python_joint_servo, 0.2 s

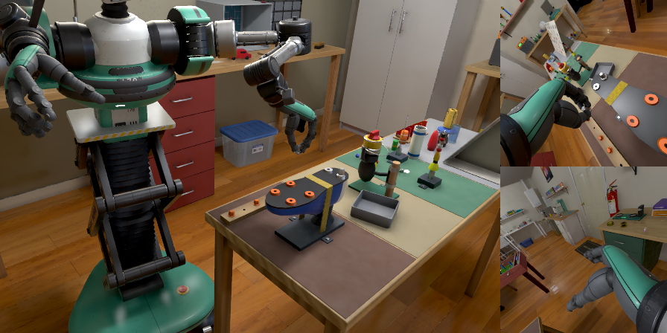R joints 62 64 -35 133 -140 79 -60, 527 -187 409, 63 56 -53, 70 -72 6, 96, tips 15 -12 123, 21 106 124, 4 106 125, -13 107 122, -28 104 102. L joints 109 61 -104 116 67 -113 130, 446 322 212, -2 4 -100, -16 -99 -3, 5, tips 15 -36 124, 23 -54 125, 6 -59 125, -10 -43 56, -22 -42 51. Torso joints 263. Base. Camera 1136 -254 614, -75 47 -46, 51 86 5
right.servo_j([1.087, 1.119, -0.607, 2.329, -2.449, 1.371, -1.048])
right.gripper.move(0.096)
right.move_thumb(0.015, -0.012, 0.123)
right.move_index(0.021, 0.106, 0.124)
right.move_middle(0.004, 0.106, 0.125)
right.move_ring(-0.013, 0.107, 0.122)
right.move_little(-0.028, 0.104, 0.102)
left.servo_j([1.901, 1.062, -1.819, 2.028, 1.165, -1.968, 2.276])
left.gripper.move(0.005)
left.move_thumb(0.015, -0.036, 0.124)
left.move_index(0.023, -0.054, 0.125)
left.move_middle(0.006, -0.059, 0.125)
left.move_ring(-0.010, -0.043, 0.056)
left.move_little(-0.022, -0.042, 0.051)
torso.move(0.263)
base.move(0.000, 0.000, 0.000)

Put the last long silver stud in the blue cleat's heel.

right.servo_j([1.084, 1.119, -0.609, 2.328, -2.451, 1.368, -1.048])
left.servo_j([1.894, 1.040, -1.834, 1.841, 1.158, -1.971, 2.259])
left.gripper.move(0.000)
left.move_thumb(0.015, -0.047, 0.120)
left.move_index(0.022, -0.050, 0.124)
left.move_middle(0.006, -0.052, 0.122)
left.move_ring(-0.010, -0.044, 0.055)
left.move_little(-0.021, -0.041, 0.051)
